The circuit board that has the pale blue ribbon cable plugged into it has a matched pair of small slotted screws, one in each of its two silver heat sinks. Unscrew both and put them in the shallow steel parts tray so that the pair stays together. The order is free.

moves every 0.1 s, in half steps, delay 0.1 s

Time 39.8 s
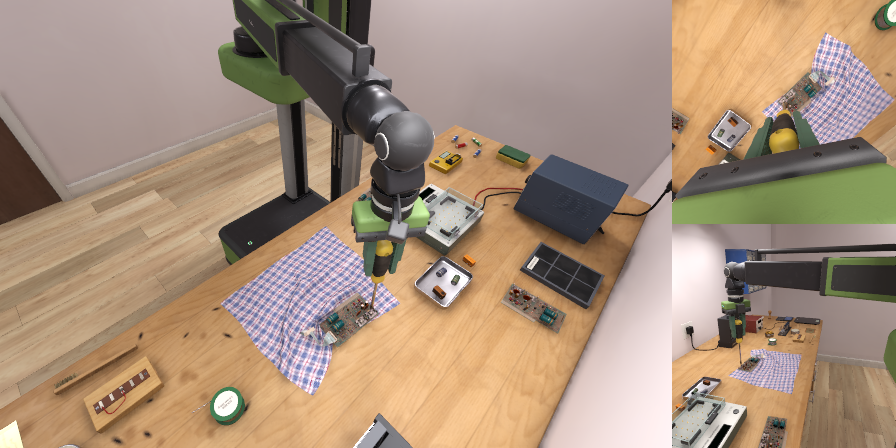C545 R522620344500600500401500484033e512554367

hold
hold
hold
R500500503500506500500
R500498503500542500500
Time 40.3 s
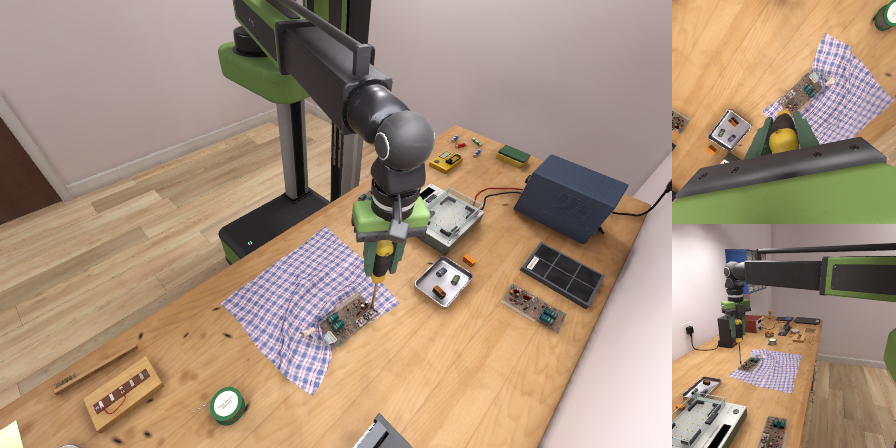C545 R523620344500600500401500485033e512553367

R500498503500584500500
R499500501500614500500
R497500500500626500500
R497500500500628500500
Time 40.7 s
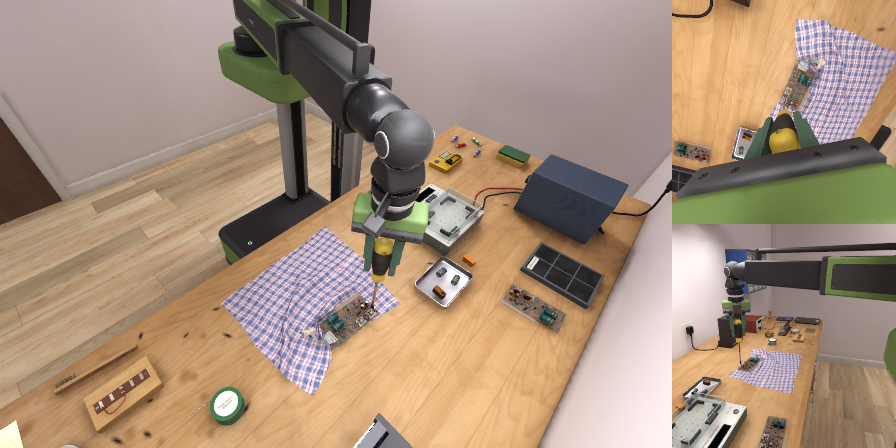C545 R523620344500600500405500532033e512553367

R499500501500630500500
R499498501500630500500
R500498503500630500500
R500500503500628500500
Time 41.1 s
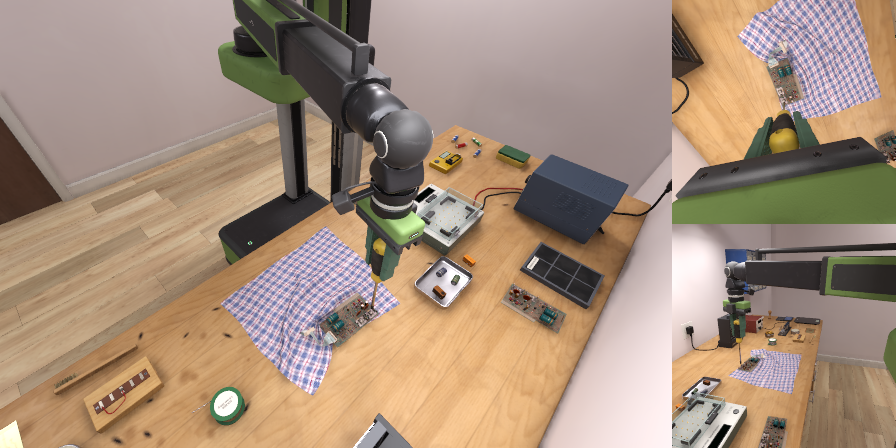C545 R522620344500600500455500589033e512553367

R500500503500628500500
R500500503500628500500
R501500501500630500500
R499500499501630499500
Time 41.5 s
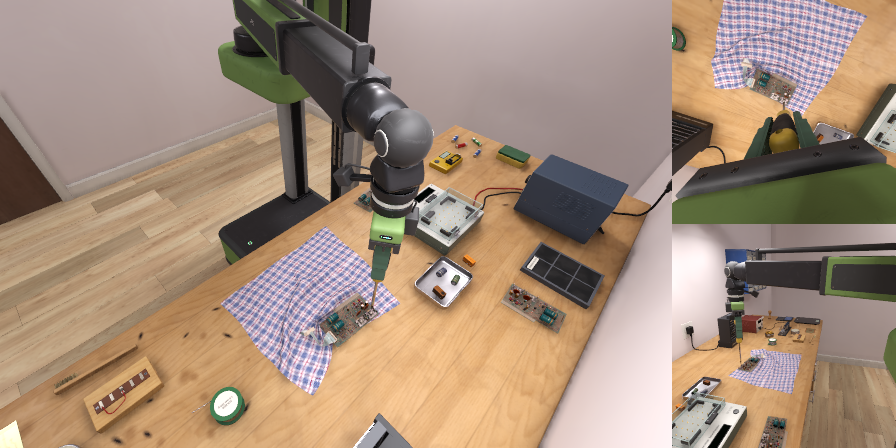C545 R522620345500600500530500596033e512553368

R499500499501630499500
R499500499501630499500
R501500501500622500500
R501500501500586500500
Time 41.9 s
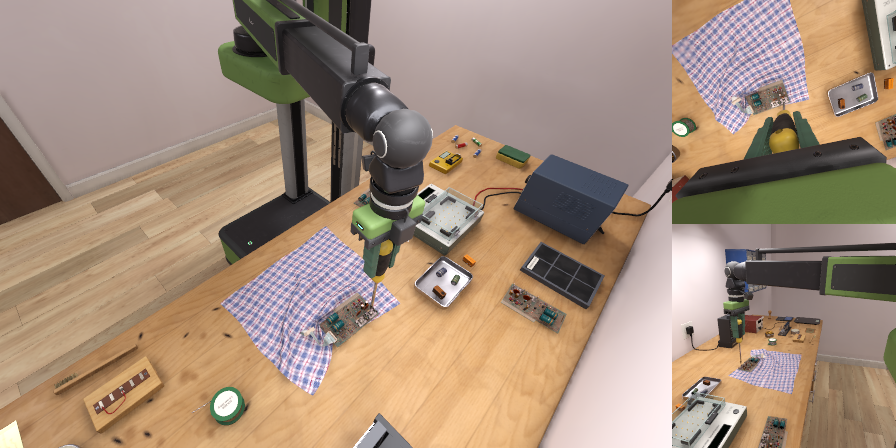C545 R522620345500600500588500547033e512553368

R501500501500546500500
hold
hold
hold
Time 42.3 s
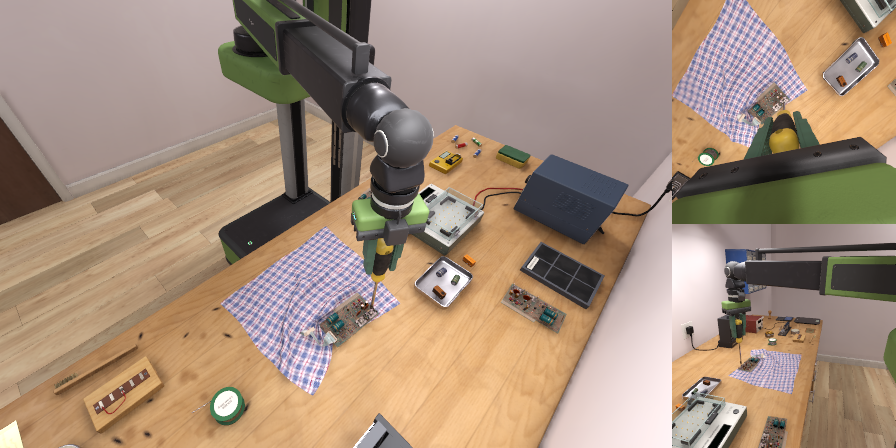C545 R523620345500600500598500520033e512553368

R500500497
hold
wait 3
R500508500e503510500
R500520500e503520500
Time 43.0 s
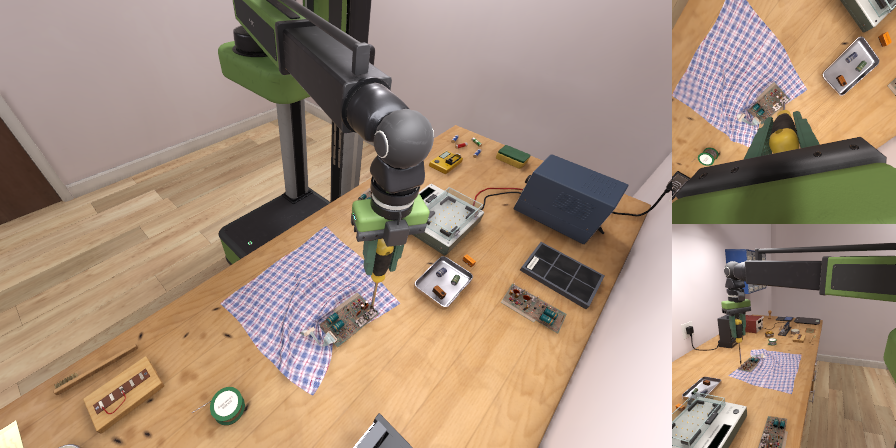C545 R523620345500600500598500520033e512553367

R500526500e503528500
R500522500e503522500
hold
hold
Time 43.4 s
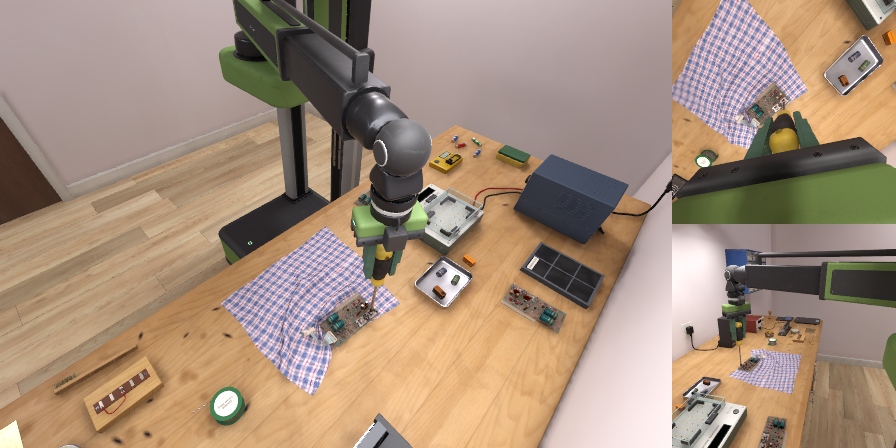C545 R523624345500600500598500520033e512557367

hold
R500502500500458500500
R499502499500414500500
R500502497501382501500
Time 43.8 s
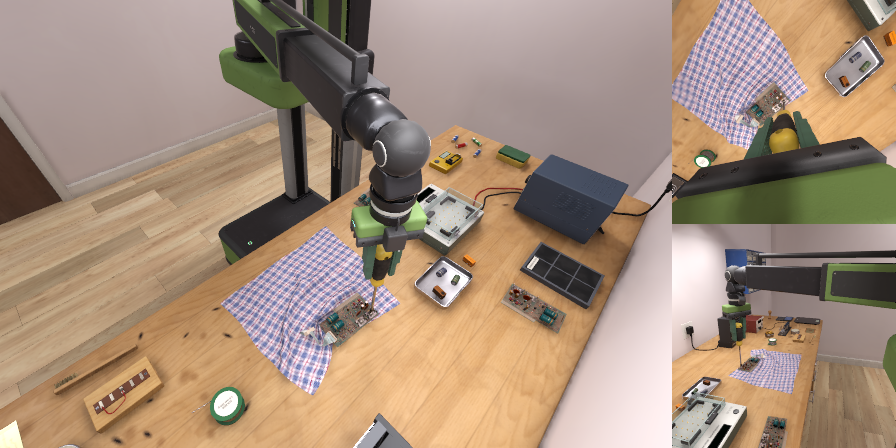C545 R523624345500600500597500525033e512557368

R500502497501372501500
R500502497501370501500
R497502500500368500500
R497502500500368500500
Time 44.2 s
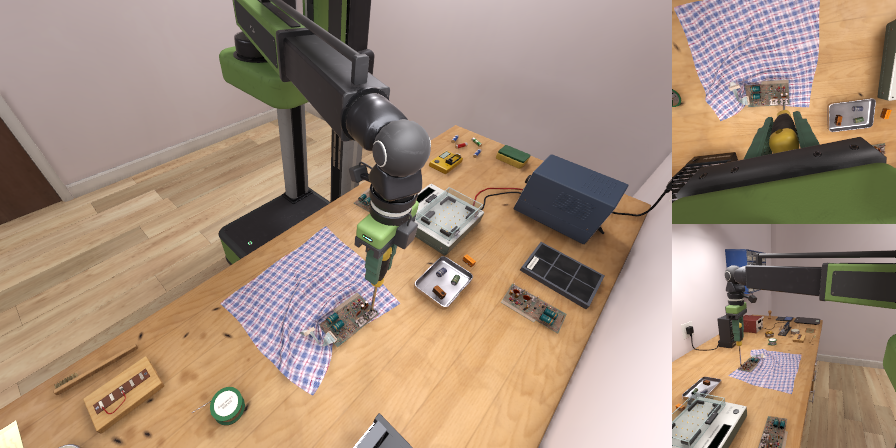C545 R522624345500600499548500588033e512557368

R500502497501368501500
R498502496501370501500
R498502496501370501500
R498502496501370501500
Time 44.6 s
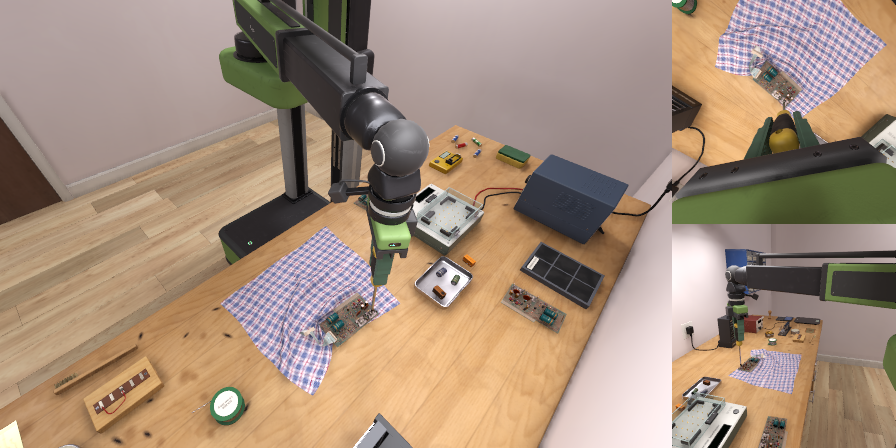C545 R522624345500600499482501598033e512557367

R498502496501368501500
R500502497500368503500
R501502499500368503500
R501502499500370503500
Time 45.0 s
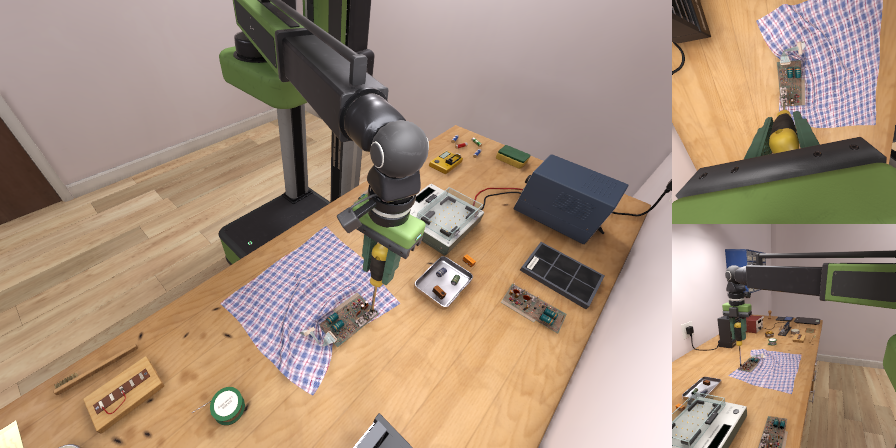C545 R522624344501600500419501558033e512557367

R501502499500376503500
R498502496501412501500
hold
R498502496501484501500
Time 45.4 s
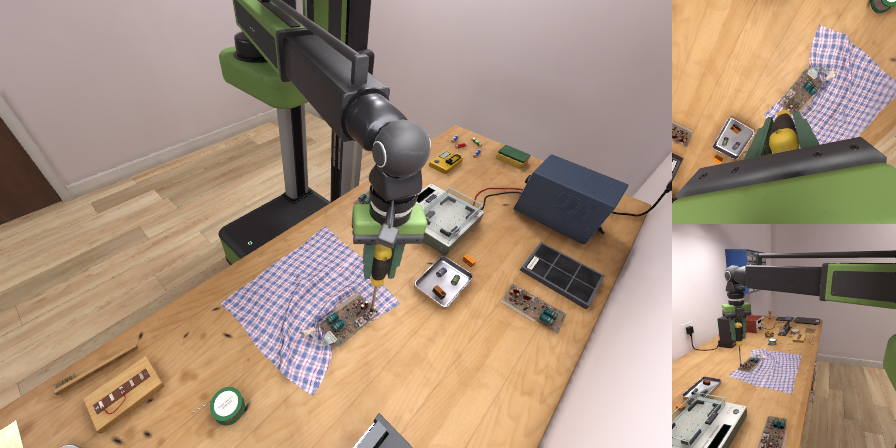C545 R523624344501600500401501488033e512557367

hold
hold
hold
R499494499e501492501
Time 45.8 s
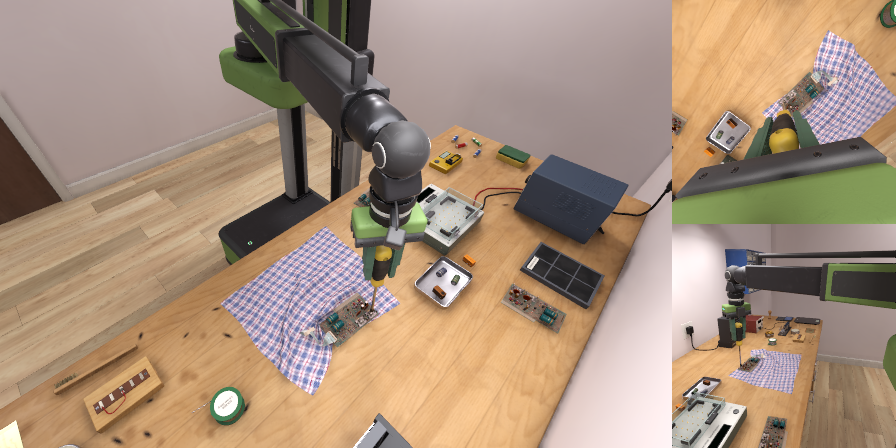C545 R523624344501600500401501484033e512557366

R499482499e501480501
R499474499e501472501
R500474500e500476500
R500486500
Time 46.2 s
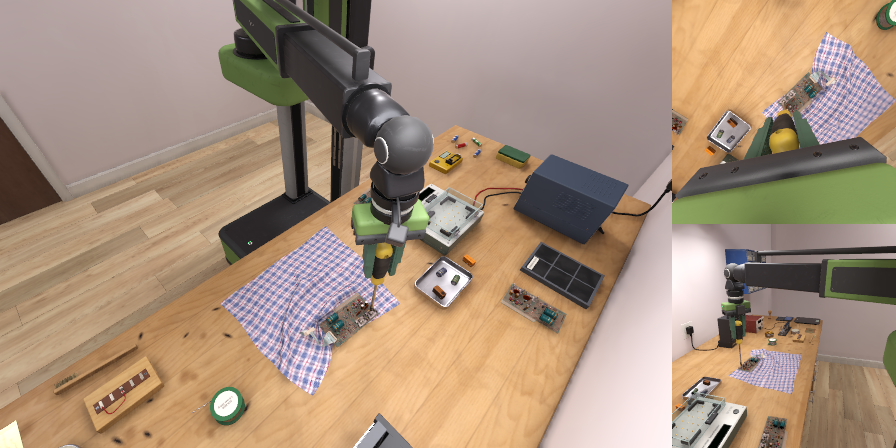C545 R522621344500600500401500484033e512555367

hold
hold
hold
hold
R500500500500506500500
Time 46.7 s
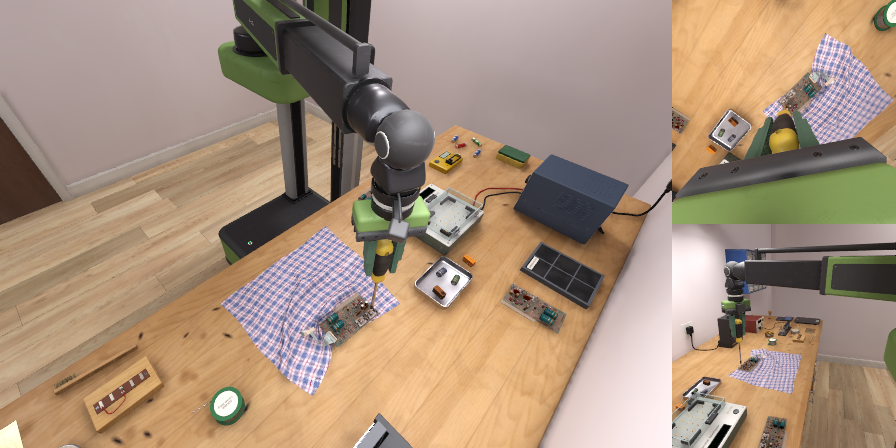C545 R523620344500600500401500484033e512553367

R500500503500544500500
R500500503500586500500
R499500501500616500500
R499500501500628500500
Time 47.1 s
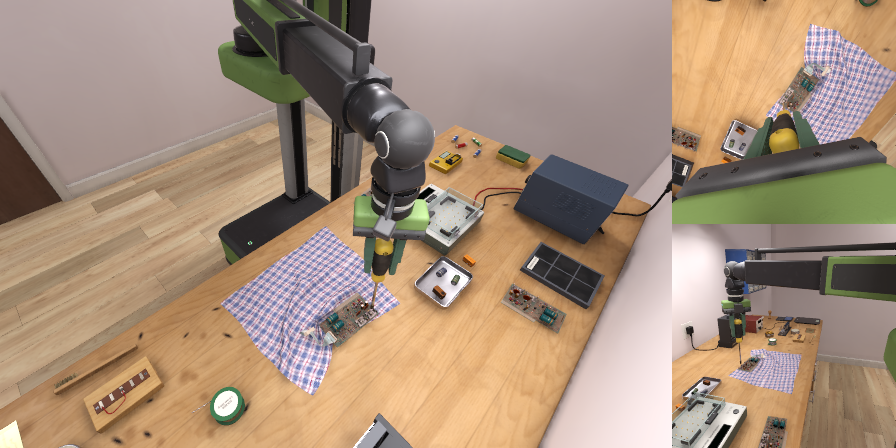C545 R523620344500600500401500515033e512553367

R499500501500632500500
R497500503500632500500
R499500501500632500500
R500500503500632500500
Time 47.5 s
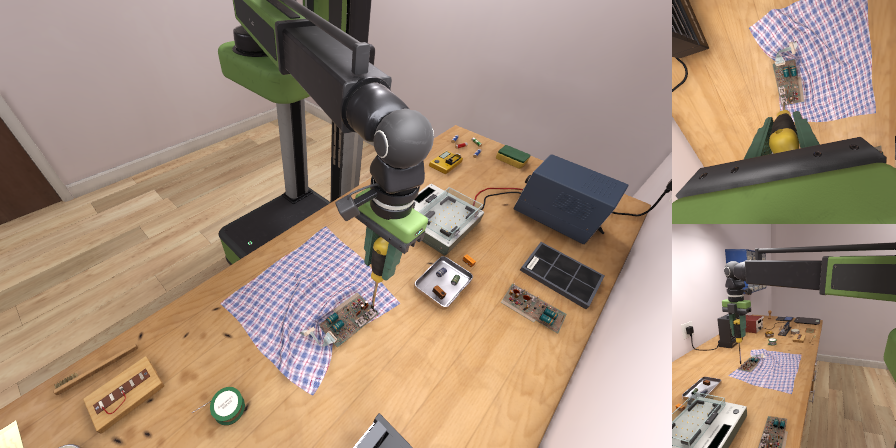C545 R522620344500600500440500580033e512553367

R500500503500632500500
R500500503500632500500
R501500501500632500500
R501500501500632500500
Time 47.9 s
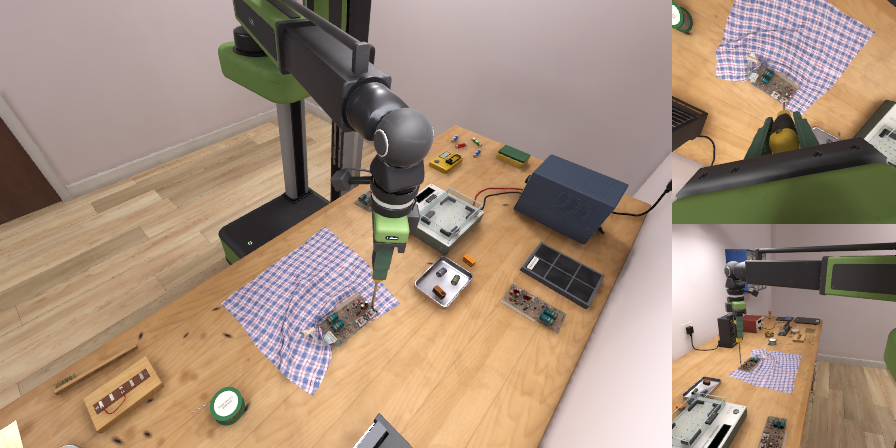C545 R522620345500600500515500599033e512553368

R500500500501632499500
R500500500501632499500
R503500500500632500500
R503500500500624500500
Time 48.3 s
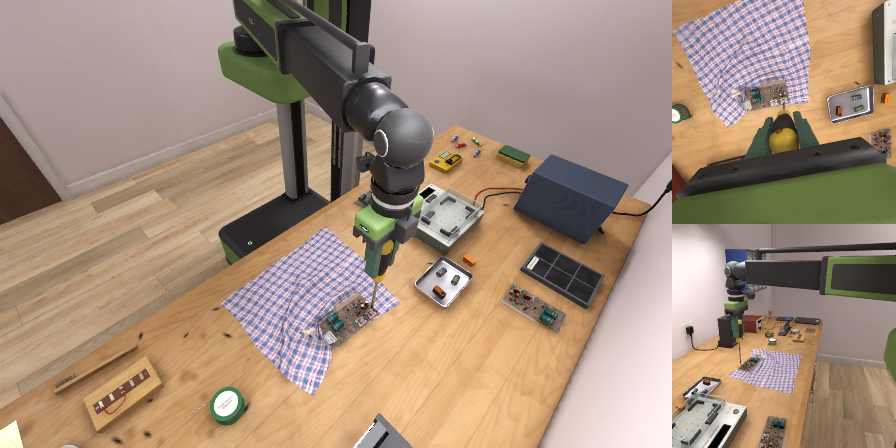C545 R523620345500600500586500551033e512553368

R503500500500588500500
R501500499500546500500
R500500500500516500500
R500500500
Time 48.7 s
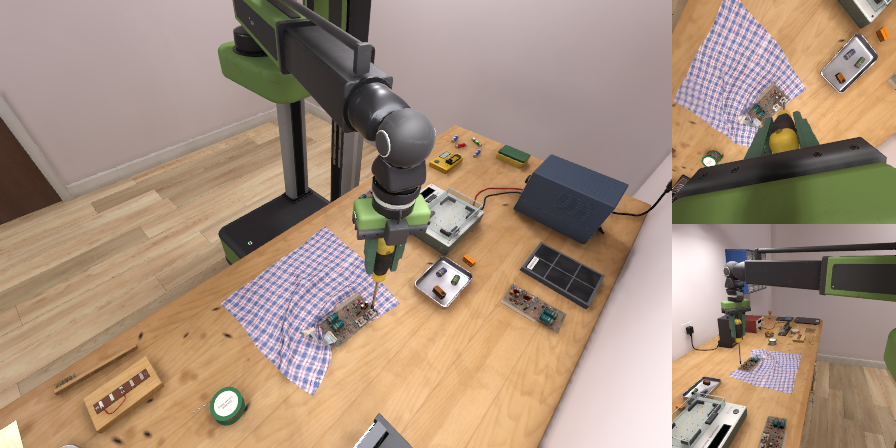C545 R523620345500600500599500515033e513553368

hold
R500502500
R500510500e499510499
R500520500e499520499
R500526500e499528499
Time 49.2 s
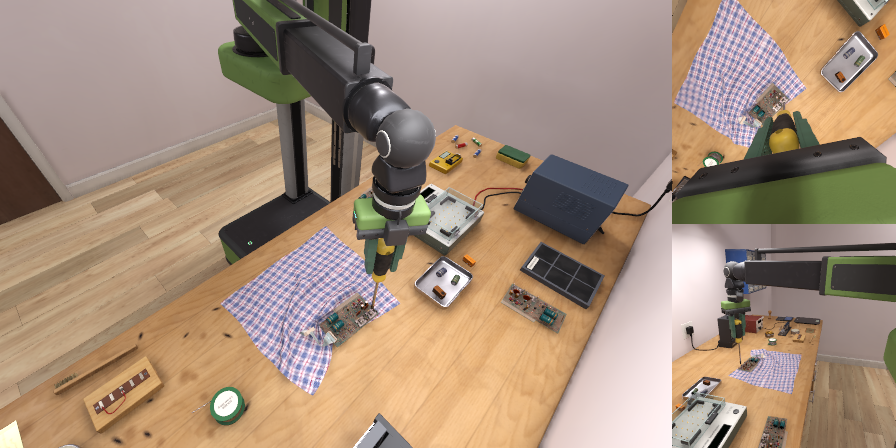C545 R523620345500600500599500514033e513553368

R500522500e499522499
hold
hold
hold
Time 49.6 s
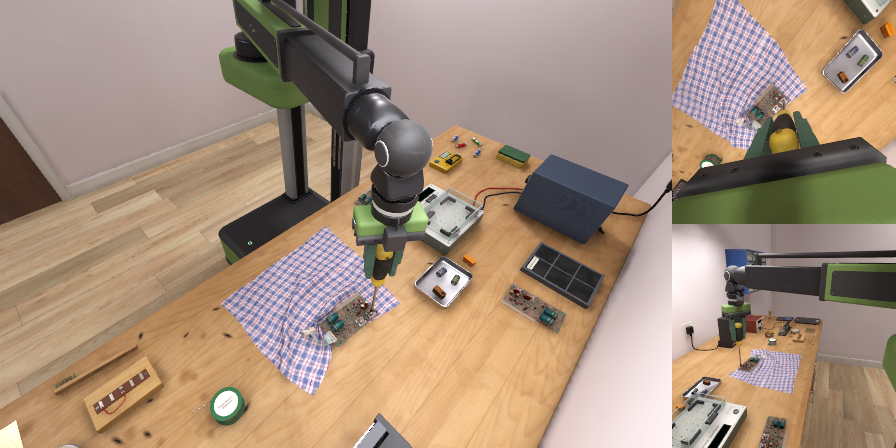C545 R523624345500600500599500514033e513557368

R499502499500456500500
R497502500500412500500
R500502497501380501500
R498502496501370501500
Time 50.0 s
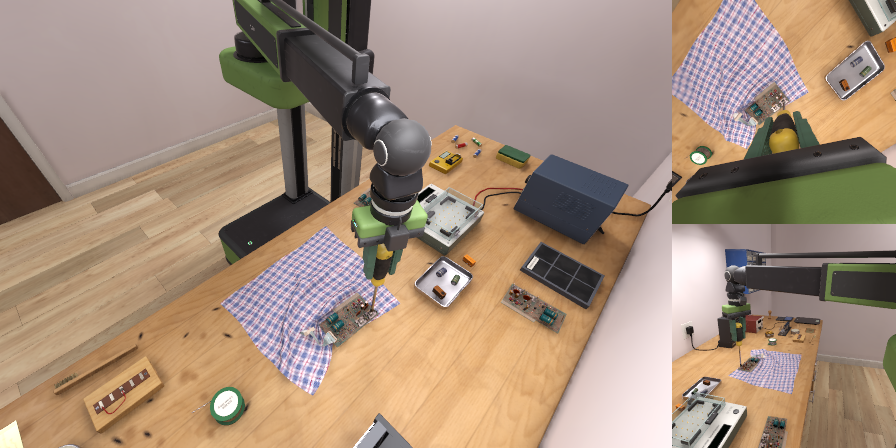C545 R523624345500600499594500534033e512557368

R498502496501368501500
R497502497500366500500
R498502496500366500500
R498502496500366500500
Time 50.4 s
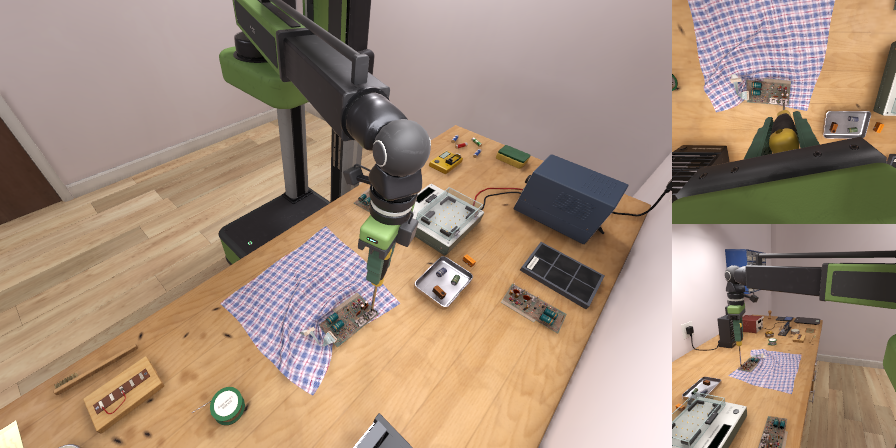C545 R522624345500600500543500590033e512557368

R501502493501366501500
R500502494500366500500
R500502494500366500500
R501502496500366500500
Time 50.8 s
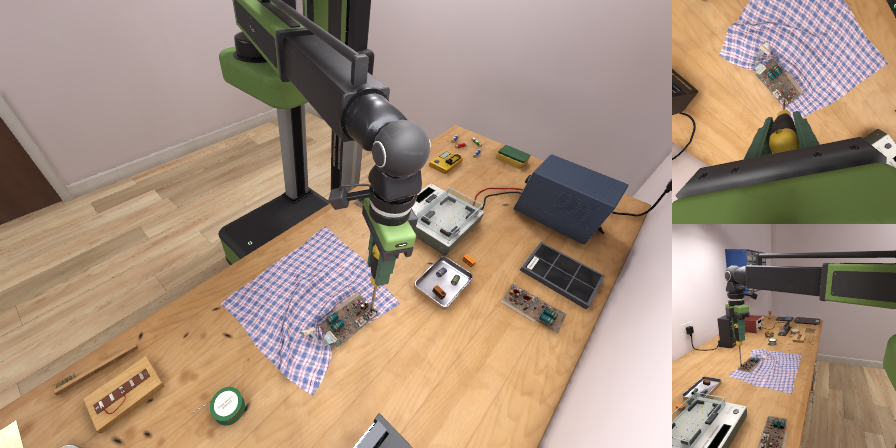C545 R522624345500600500466500594033e512557367

R503502494500366500500
R503502494500366500500
R504502496500366500500
R503502497500374500500
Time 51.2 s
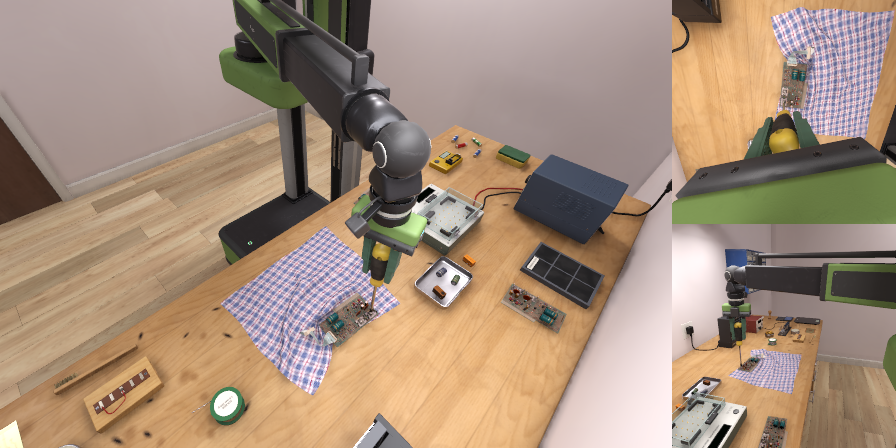C545 R522624344500600500409500542033e512557367

R503502497500410500500
hold
hold
hold
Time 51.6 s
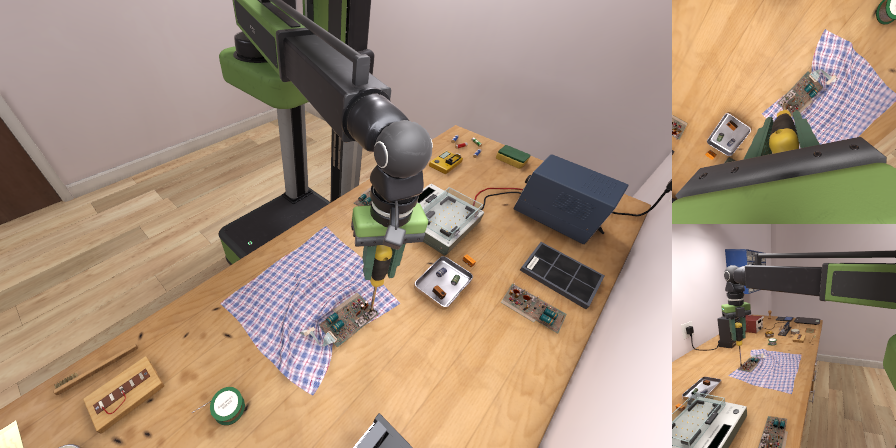C545 R523624344500600500401500486033e513557367

hold
hold
R501494499e499492499
R501482499e499480499
R501474499e499472499
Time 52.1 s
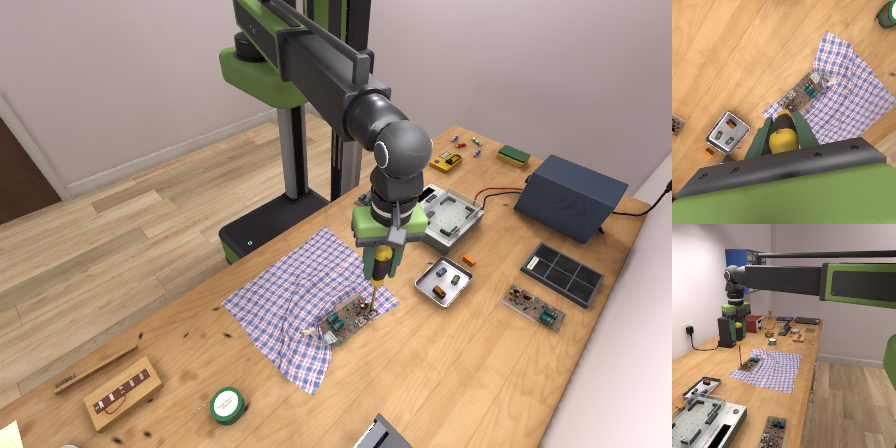C545 R523624344500600500401500485033e513557367

R500474500e499476499
hold
hold
hold
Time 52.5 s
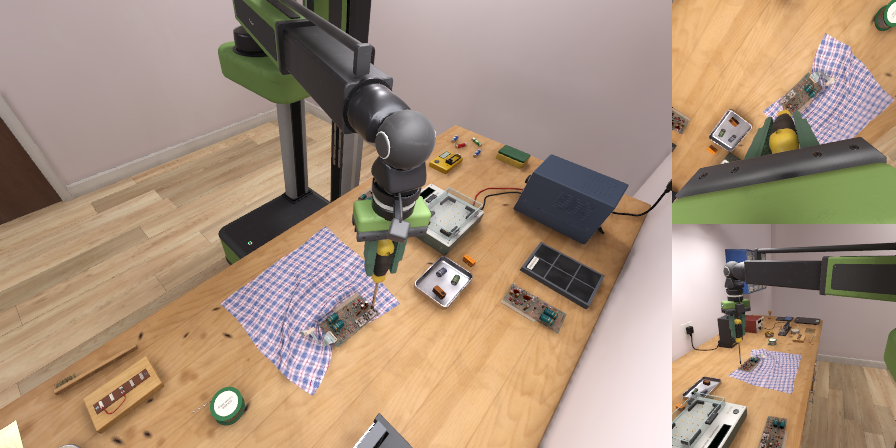C545 R523620344500600500401500485033e513553367

hold
R499500501
R499500501500506500500
R497500503500544500500
R499500501500586500500
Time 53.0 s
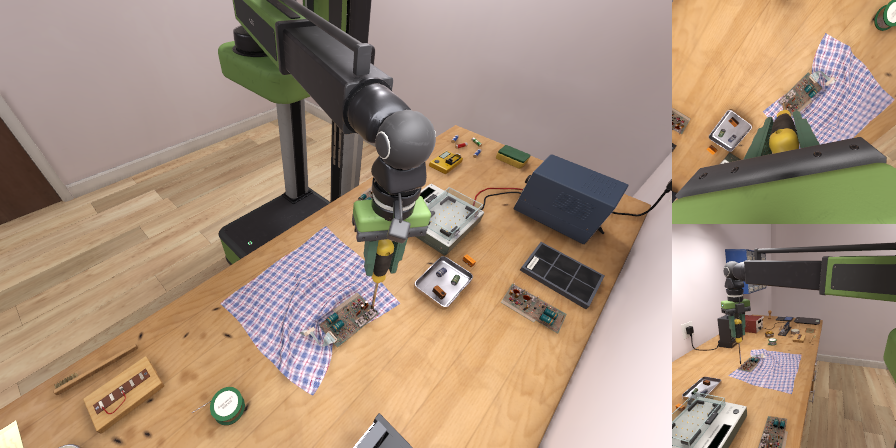C545 R523620344500600500401500485033e513553367

R497500500500618500500
R497500500500628500500
R496500502500632500500
R497500503500632500500
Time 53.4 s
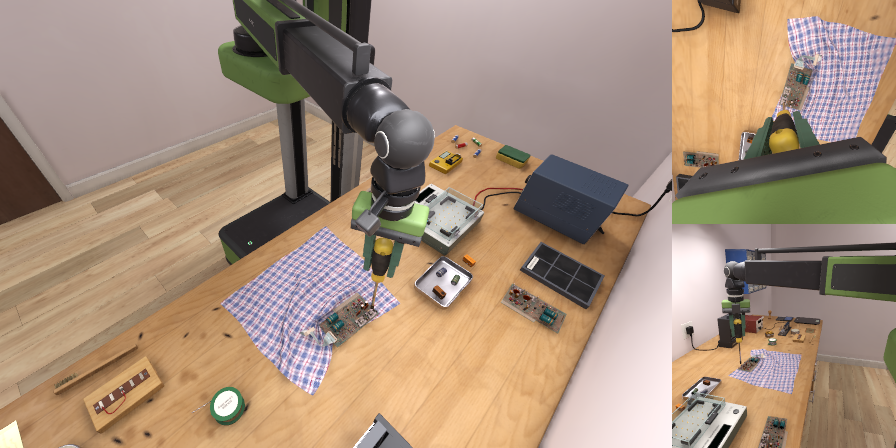C545 R522620344500600500414500551033e512553367

R500500503500632500500
R500500503500632500500
R500500503500632500500
R500500503500634500500
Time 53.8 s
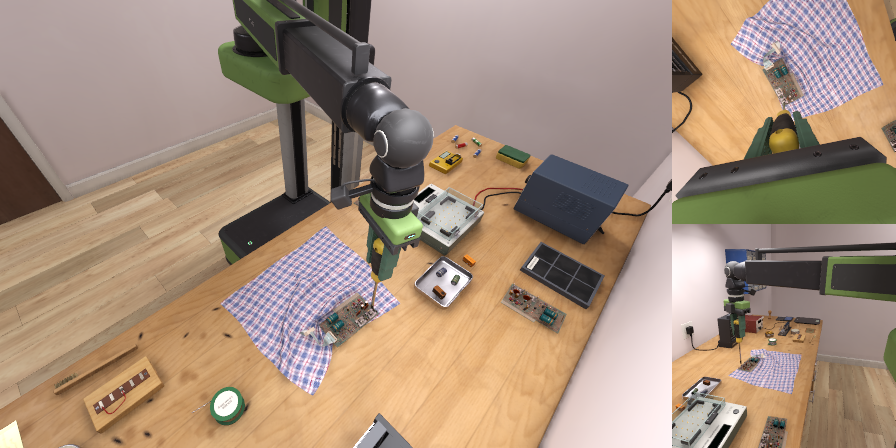C545 R522620344500600500467500594033e512553368

R500500503500634500500
R499500501501634499500
R500500500501632499500
R503500500500632500500
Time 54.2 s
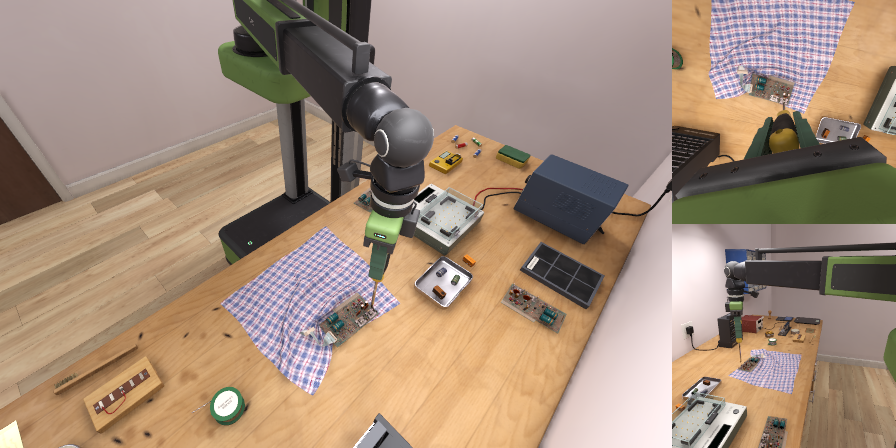C545 R522620345500600500544500590033e512553368

R503500500500632500500
R503500500500626500500
R501500501500590500500
hold
